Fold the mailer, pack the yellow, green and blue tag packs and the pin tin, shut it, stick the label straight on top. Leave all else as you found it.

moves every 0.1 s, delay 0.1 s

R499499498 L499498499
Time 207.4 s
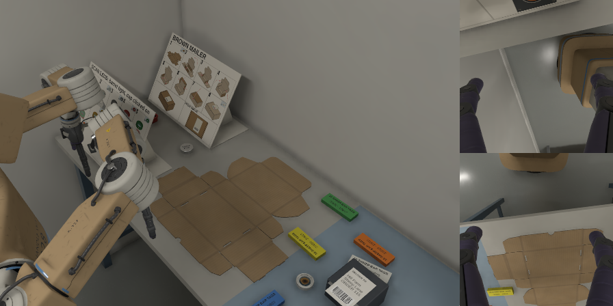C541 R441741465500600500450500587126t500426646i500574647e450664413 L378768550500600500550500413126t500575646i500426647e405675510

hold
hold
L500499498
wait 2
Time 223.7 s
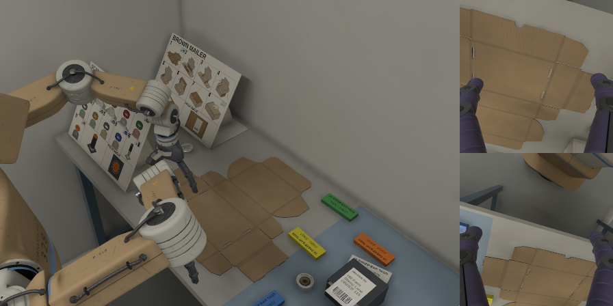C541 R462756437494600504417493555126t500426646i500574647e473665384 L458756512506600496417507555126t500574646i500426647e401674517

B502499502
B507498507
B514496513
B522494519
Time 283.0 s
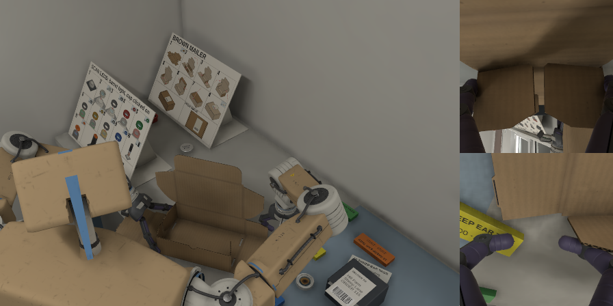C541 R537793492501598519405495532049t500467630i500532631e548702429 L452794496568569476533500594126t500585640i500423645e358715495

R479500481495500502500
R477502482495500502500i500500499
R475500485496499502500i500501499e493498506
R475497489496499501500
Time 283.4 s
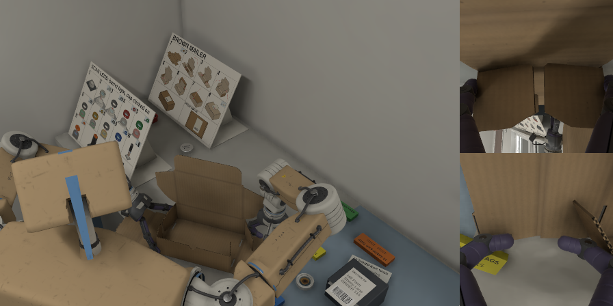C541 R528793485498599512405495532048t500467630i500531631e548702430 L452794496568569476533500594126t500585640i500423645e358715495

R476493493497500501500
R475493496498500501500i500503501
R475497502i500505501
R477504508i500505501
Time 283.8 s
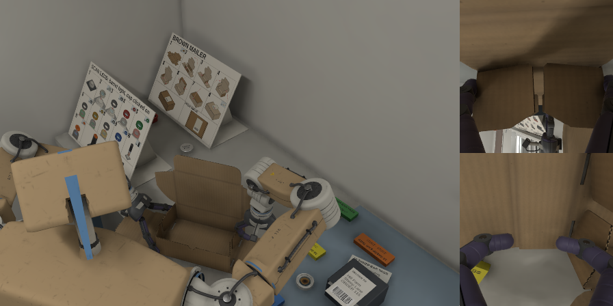C541 R518791482497600509406494532046t500467630i500530630e545700432 L451794496568569476533500594126t500585641i500423644e358715495

R482509511501500499500
R487509509
R503501497500500500500
R519493483499500501500
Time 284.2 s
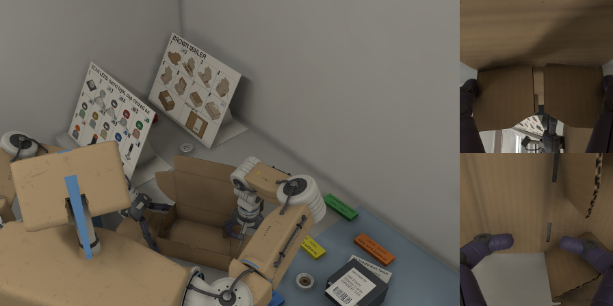C541 R511795486497600509405495532050t500467630i500533631e538702438 L451794496568569476533500594126t500585641i500423644e358715495

R532489478499500502500
R537488480499499504500e527491474
R537486478500499509500i500499500
R532485476500500514500
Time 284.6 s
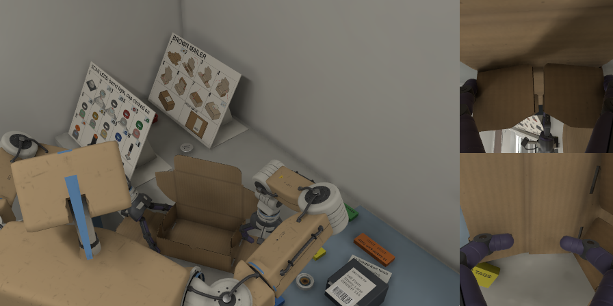C541 R524791478492599508406490531050t500467630i500534631e548700428 L452794496568569476533500594126t500585641i500423644e358715495

R523488480500500513500i500498500
R514492487500500509500
R507495493500500505500i500499500
hold
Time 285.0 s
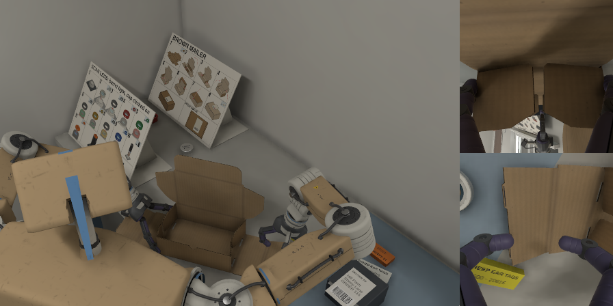C541 R533786471476597509409474531049t500467630i500532631e560700414 L452794496568569476533500594126t500585641i500423644e358715495

hold
hold
hold
R501505500500500501500t500498503i500502503
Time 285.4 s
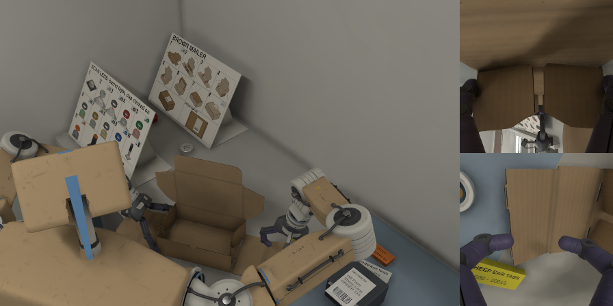C541 R533786471475596509409474531048t500467630i500532631e560700413 L452794496568569476533500594126t500585641i500423644e358715495

R503513501501499503500
R503520502502499505500
R500521504502499506500
R488513506
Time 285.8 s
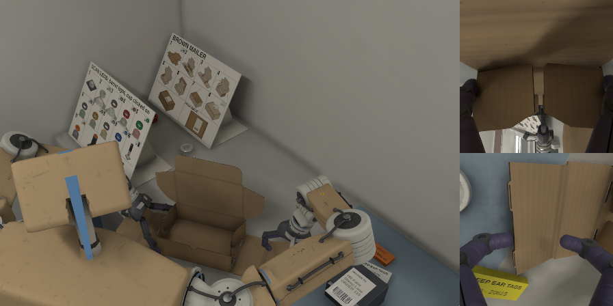C541 R534793472470595510410468530053t500465633i500534633e561704413 L452794496568569476533500594126t500585641i500423644e358715495

R478501507
R477487506
R480477505
R480474505
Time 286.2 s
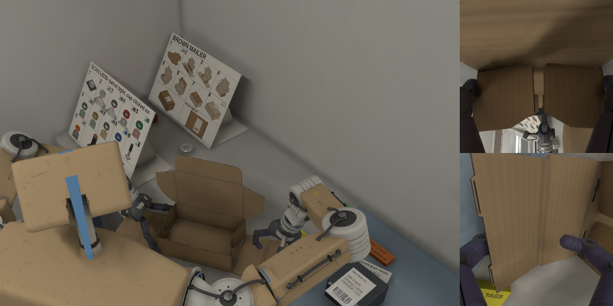C541 R527792475468594510411466529053t500465633i500534634e559706416 L452794496568569476533500594126t500585641i500423644e358715495

R478476506e492486509
R475479507t500502499
R473482508
R471485508
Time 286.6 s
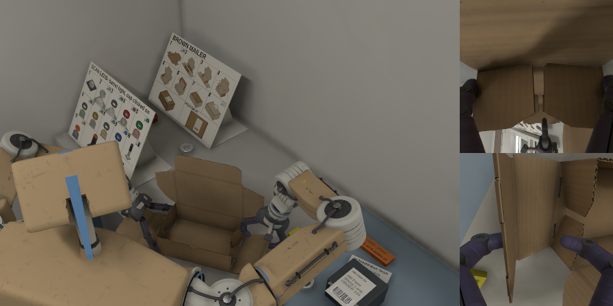C541 R517783478468594510411466529054t500464633i500534634e557701419 L452794496568569476533500594126t500585641i500423644e358715495

R470487508
R471490508t500504500
R478493506t500504500
R505496497 Lt500484507i500529508
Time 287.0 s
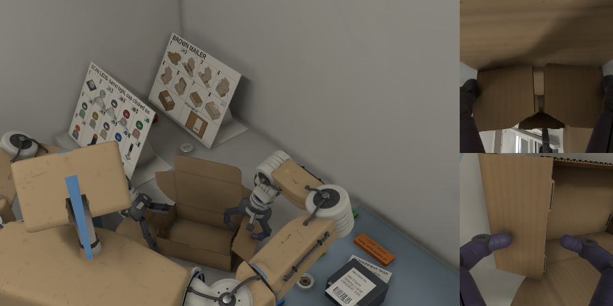C541 R506778482468594510410467529053t500465632i500534634e551698425 L452794496568569476533500594126t500585641i500423644e358715495

R535499488
R549505483e520502476
R551508482e518504477
R550504483t500499501e514501479
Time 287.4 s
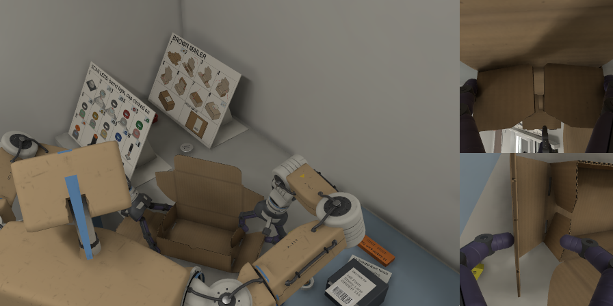C541 R520779477468594510411466529050t500467632i500534634e556698419 L452794496568569476533500594126t500585640i500423645e358715495

R549500483
R548501483499500499500t500498500
R543507485499500497500
R531517489
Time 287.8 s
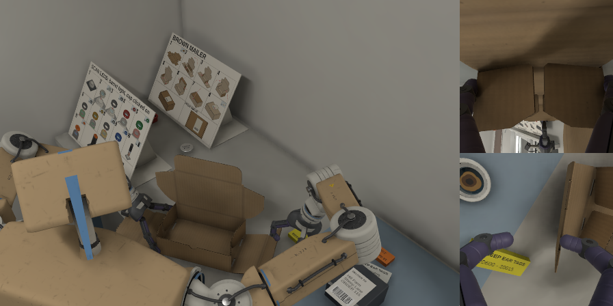C541 R542781470468594510411466529052t500466633i500534634e562699410 L452794496568569476533500594126t500585640i500423645e358715495

R516523493
R498515499500500501500
R483502504502500504500
R475494507503500508500
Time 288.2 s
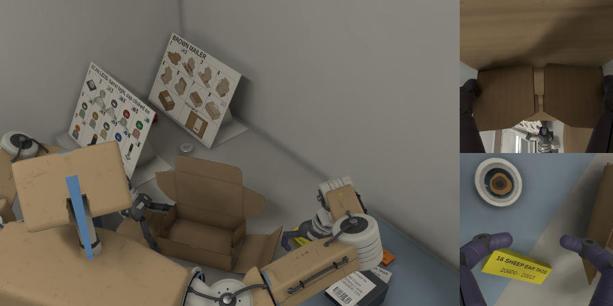C541 R546788468467594510411466529052t500465633i500534634e563702409 L452794496568569476533500594126t500585640i500423645e358715495

R473491508503500510500
R472491508504500512500
R471492508505500513500
R472493507504501513500
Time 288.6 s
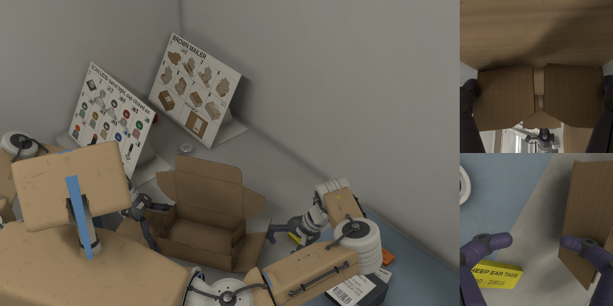C541 R535785472453587515417451527052t500465633i500534634e564705408 L452794496568569476533500594126t500585640i500423645e358715495

R471494508504500514500i500500499
R472495508504500513500e500510502
R472496507504500511500
R472497507504500511500
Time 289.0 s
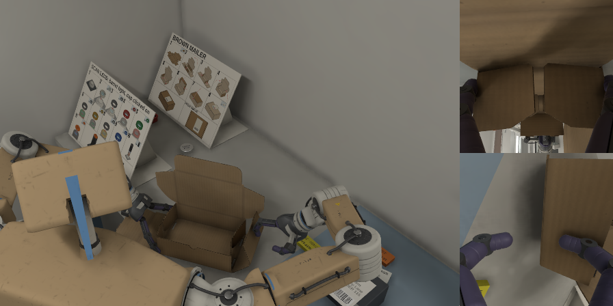C541 R522783476438576520428435524051t500465633i500533633e565710407 L452794496568569476533500594126t500585640i500423645e358715495

R472497508504500510500i500502501
R472498508503500507500
R472499507501501504500i500503502
R474499507500500499500
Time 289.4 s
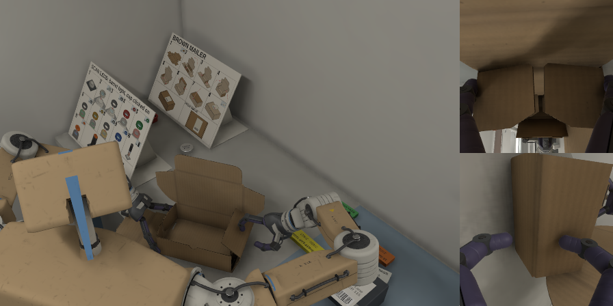C541 R510782480429566523437425521051t500465633i500533632e564715408 L452794496568569476533500594126t500585640i500423645e358715495

R476500507499500493500i500502501
R483502505496500486500
R489504501493500480500i500501501
R493505501493500477500e476476531
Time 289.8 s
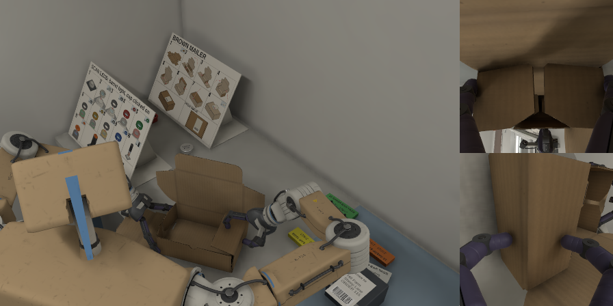C541 R502783483439576520427435524054t500465633i500535633e561713415 L452794496568569476533500594126t500585640i500423645e358715495

R494505500494500476500e471475532
R496506500495501475500
R497507500495501474500i500499500
R497507500496501475500
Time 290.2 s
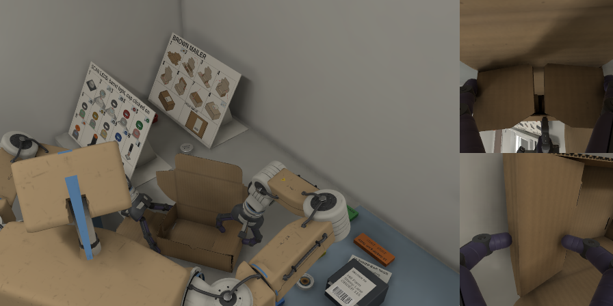C541 R501787483469594512410467529054t500465632i500536634e551704427 L452794496568569476533500594126t500585640i500423645e358715495

R498507499497501476500t500501500i500498500
R499505499498501480500
R500503499499501487500
R501501499500500493500
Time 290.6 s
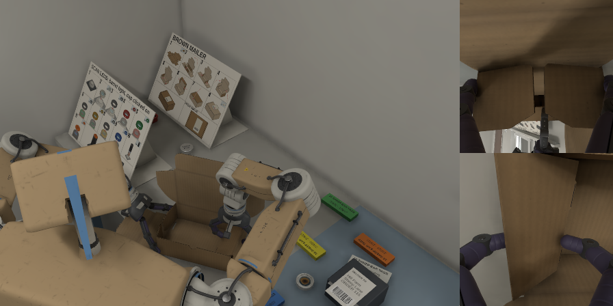C541 R501789483499600508405496531053t500465633i500535633e535699439 L452794496568569476533500594126t500585640i500423645e358715495

R501500499500500497500i500498501
Rt500501501
hold
Ri500498500
